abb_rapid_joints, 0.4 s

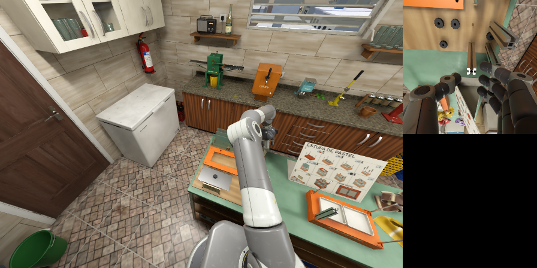R joints -30 66 -51 68 9 73 -31, 746 -50 192, -1 -34 -94, 100 -4 0, 36, tips 0 -30 176, 30 28 178, 0 29 178, -30 28 178. Torso joints 923. Base. Camera 16 184 934, 66 24 -72, 34 -94 0
MoveAbsJ [-29.6,66.4,-50.9,68.1,8.9,72.9,-30.6], vmax, fine, tool0;
g_MoveTo 36.0;
Set_thumb [0.0,-30.5,176.1];
Set_index [30.3,27.8,177.6];
Set_middle [0.0,28.8,178.1];
Set_ring [-30.3,28.2,178.0];
Set_torso [923.0];
Set_base [0.0,0.0,0.0];

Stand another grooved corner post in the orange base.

MoveAbsJ [-29.2,67.6,-50.2,67.8,9.5,71.7,-30.1], vmax, fine, tool0;
g_MoveTo 36.5;
Set_thumb [0.0,-30.6,176.1];
Set_index [30.3,27.3,177.5];
Set_middle [0.0,28.7,178.1];
Set_ring [-30.3,27.5,177.5];
